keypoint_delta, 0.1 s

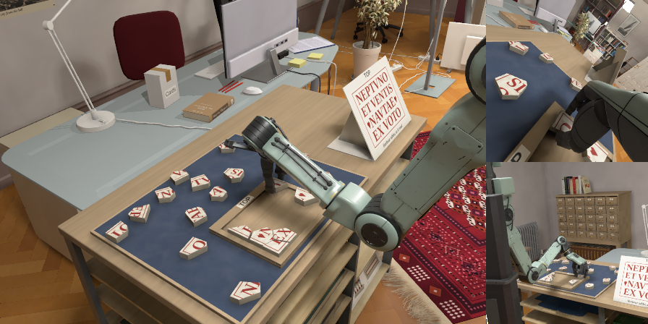R 58 730 1006, 0 100 0, 49 -1 87, 23, tips 19 27 149, 20 85 150, 8 54 75, -13 52 68. Base. Camera 777, -3 55 84, 100 5 0

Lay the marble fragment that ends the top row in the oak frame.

R500500500498500496502500504t500500500i500500500m500500500r500500500 B500500500
